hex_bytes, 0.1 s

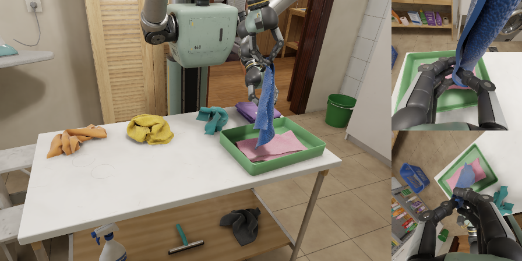R 226 241 833, 30 95 -12, -93 32 17, 3, tips 0 -6 142, 23 2 144, 0 15 148, -23 6 145. L 253 413 868, 20 58 -79, -97 0 -25, 2, tips 0 7 143, 23 -6 145, 0 -13 147, -23 -4 144. Base. Camera 1374, 2 51 86, 100 -3 0

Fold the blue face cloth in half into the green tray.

800800800800800800FFF800800800800800800800800800800800800800800800800800800FFF800800800800800800800800800800800800800800800
